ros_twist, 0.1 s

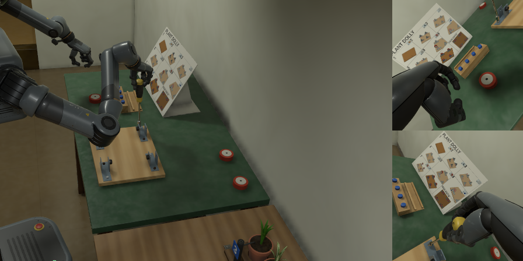R 594 -37 1046, -1 4 -100, 95 33 0, 24, tips 20 27 126, 25 66 126, 6 68 122, -14 43 56. L 495 374 945, 1 1 -100, -86 50 0, 8, tips 17 -29 107, 25 -64 109, 6 -44 75, -13 -40 67. Base. Camera -149 -1535 2022, 47 67 -58, 85 -52 9

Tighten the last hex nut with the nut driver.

right_twist: {linear: {x: 0.002, y: -0.017, z: 0.000}, angular: {x: 0.00, y: 0.02, z: 2.22}}
right_gripper: {position: 0.009}
right_thumb: {thumb_x: 0.000, thumb_y: 0.000, thumb_z: 0.000}
right_index: {index_x: 0.000, index_y: 0.000, index_z: 0.000}
right_middle: {middle_x: 0.000, middle_y: 0.000, middle_z: 0.000}
right_ring: {ring_x: 0.000, ring_y: 0.000, ring_z: 0.000}
left_twist: {linear: {x: 0.000, y: 0.000, z: 0.000}, angular: {x: 0.00, y: 0.00, z: 0.00}}
left_gripper: {position: 0.008}
left_thumb: {thumb_x: 0.000, thumb_y: 0.000, thumb_z: 0.000}
left_index: {index_x: 0.000, index_y: 0.000, index_z: 0.000}
left_middle: {middle_x: 0.000, middle_y: 0.000, middle_z: 0.000}
left_ring: {ring_x: 0.000, ring_y: 0.000, ring_z: 0.000}
cmd_vel: {linear: {x: 0.000, y: 0.000}, angular: {z: 0.00}}
